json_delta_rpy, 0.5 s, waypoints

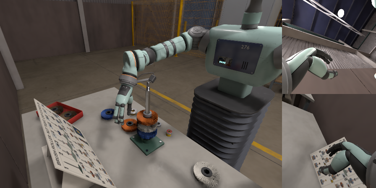R 635 -93 260, 1 -1 -100, 88 47 0, 45, tips 13 11 104, 20 68 105, 5 68 105. L 514 266 495, 35 -93 0, 0 0 -100, 31, tips 13 -17 104, 20 -61 105, 6 -61 105. Base. Camera 855 293 585, -54 -71 -46, -80 60 0

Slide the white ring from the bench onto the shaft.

{"right": {"position": {"x": -107.5, "y": 130.8, "z": -44.2}, "rotation": {"roll": 0.0, "pitch": -0.6, "yaw": 7.1}, "grip": 0.57, "thumb": {"thumb_x": 0.1, "thumb_y": -0.8, "thumb_z": 0.0}, "index": {"index_x": 0.0, "index_y": 0.5, "index_z": 0.0}, "middle": {"middle_x": 0.0, "middle_y": 0.5, "middle_z": 0.0}}, "left": {"position": {"x": -0.3, "y": 1.1, "z": -0.1}, "thumb": {"thumb_x": 0.2, "thumb_y": 0.5, "thumb_z": 0.0}, "index": {"index_x": -0.1, "index_y": 0.6, "index_z": 0.0}}, "base": {"forward": 0.1, "left": 0.1, "turn_left": 0.0}}
